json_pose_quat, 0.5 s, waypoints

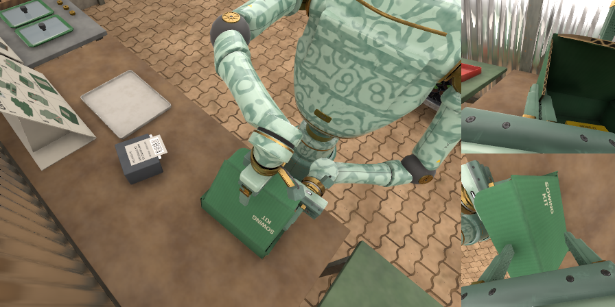R 520 4 211, -1 0 -100, 100 0 -1, 90. L 513 111 114, 100 1 0, 1 -100 -2, 2. Base. Camera 776 90 773, -43 -29 -85, -65 75 7
{"right": {"position": [0.520, 0.004, 0.211], "rotation": [0.005, -0.707, -0.707, 0.005], "gripper": 0.090}, "left": {"position": [0.513, 0.111, 0.114], "rotation": [0.009, -0.708, 0.004, -0.706], "gripper": 0.002}, "base": [0.000, 0.000, 0.000]}

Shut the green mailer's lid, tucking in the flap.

{"right": {"position": [0.520, 0.004, 0.185], "rotation": [0.000, -0.711, -0.703, 0.000], "gripper": 0.045}, "left": {"rotation": [0.011, -0.710, 0.006, -0.704], "gripper": 0.001}}
